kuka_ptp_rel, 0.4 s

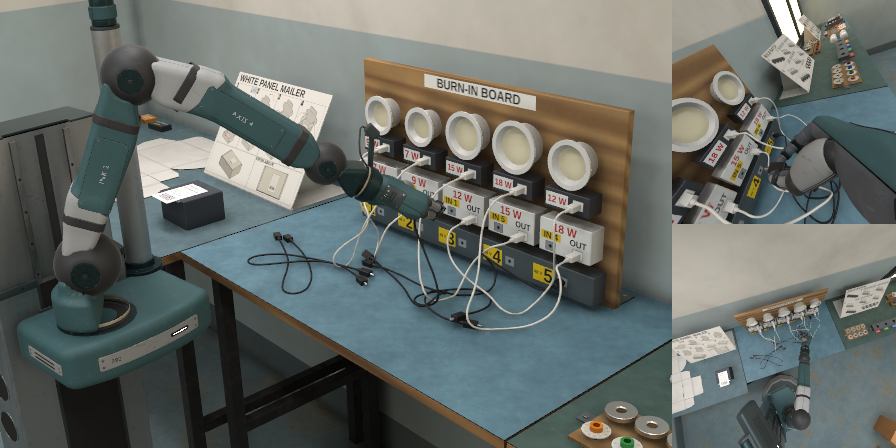R joints -54 14 113 -4 89, 405 527 200, -9 89 -44, 95 -6 -32, 3, tips 15 34 124, 17 59 126, 7 45 63. Torso joints 473. Base. Camera 1378 -687 802, -66 65 -38, 71 70 -5

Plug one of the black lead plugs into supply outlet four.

PTP_REL {A1 -4.81, A2 12.36, A3 -24.30, A4 20.60, A5 6.87}
GRIP(0.0)
